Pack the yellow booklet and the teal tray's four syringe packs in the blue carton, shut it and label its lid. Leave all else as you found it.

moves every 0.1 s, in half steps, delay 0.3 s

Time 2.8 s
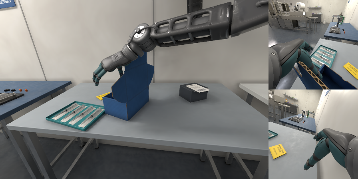C522 R477541494464592482411472535096t515488623i521606624m504606625r487607622e604487482 L470537380471584546589507544096t515512623i521394624m504394625r487393622e579483315

hold
L492488496
L481470487
L468454479
L463446475
L464448476
L469458480e467494474
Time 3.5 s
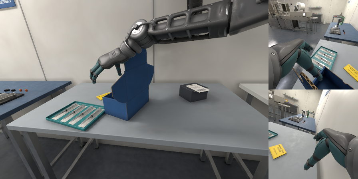C522 R477541494464592482411472535096t515488623i521606624m504606625r487607622e604487482 L466531377470584546589507545096t515512623i521394624m504394625r487393622e576483312

L482474488
L492488496
hold
hold
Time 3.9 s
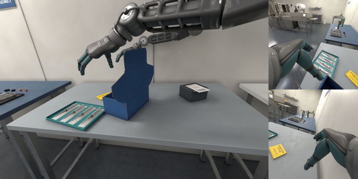C522 R477541494464592482411472535096t515488623i521606624m504606625r487607622e604487482 L460522373471584546589507544096t515512623i521394624m504394625r487393622e570481307

hold
Rm500498500
Ri498500500m500481499r500489501
Ri496500500m500456485r500458494
Ri495500500m502444462r502436467
Rm502457456r503447447
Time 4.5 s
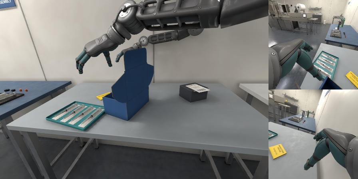C522 R477541494464592482411472535096t515488623i521606624m504605625r487607622e604487482 L460522373471584546589507544096t515512623i521394624m504394625r487393622e570481307

Ri498500500m502480467r502475456
Rm501495486r501496477
Rm500499493r500499493
Rm500500495r500500495
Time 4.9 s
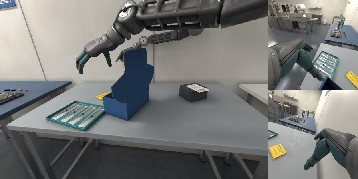C522 R477541494464592482411472535072t515488623i516604624m506546586r490540582e604487482 L460522373471584546589507544096t515512623i521394624m504394625r487393622e570481307

Lm500502500
Li498500500m500519499r500511501
Li496500500m500544485r500542494
Li495500500m502556462r502564467
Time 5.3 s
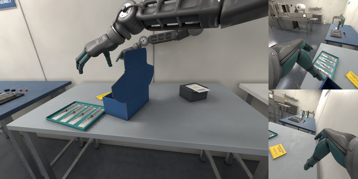C522 R477541494464592482411472535071t515488623i516605624m506543575r490539568e604487482 L460522373471584546589507544096t515512623i521394624m504394625r487393622e570481307

Li496500500m502543456r503553448
Lm502519467r503526454
Lm501505486r501503475
Lm500502493r500500491
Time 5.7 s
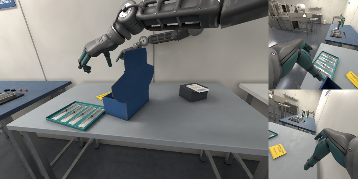C522 R477541494464592482411472535071t515488623i516605624m506543574r490540567e604487482 L460522373471584546589507544077t515512623i517395624m505446601r488448605e570481307

Lm500500495r500500496
Lr500500498 B500500501
B501500505
B502500511
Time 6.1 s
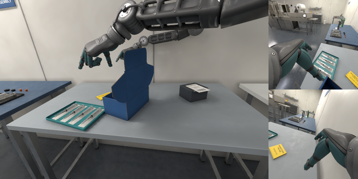C522 R477541494464592482411472535071t515488623i516605624m506543574r490540567e604487482 L460522373470584546589507544072t515512623i515395624m506457577r490460567e570481307

B504500517
B505500523
B506500528
B507499533
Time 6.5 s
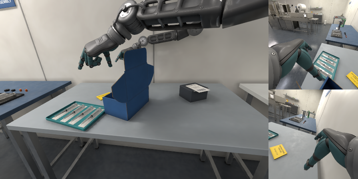C522 R475541492465592481410472533071t515488623i516605624m506543574r490540567e601487483 L460522370469584546588507546072t515512623i515395624m506456574r490460566e572481307

B509499538
B511499544
B512498549
L500500500 B513498553
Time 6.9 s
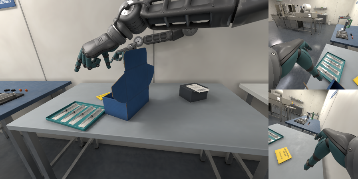C522 R465541483467592478407472525071t515488623i516605624m506543574r490540567e590487485 L461522360466584543584507554072t515512623i515395624m506456574r490460566e579481307

B515497557
B517496561
B518495565
B519493568
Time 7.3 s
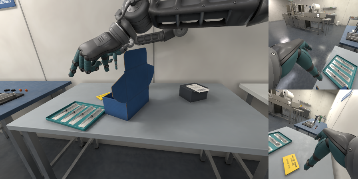C522 R449542466470592473405472511071t515488623i516605624m506543574r490540567e571487487 L464522344459584537575507566072t515512623i515395624m506456574r490460566e588481310

B521491571
B522489575
B523488578
B523486580
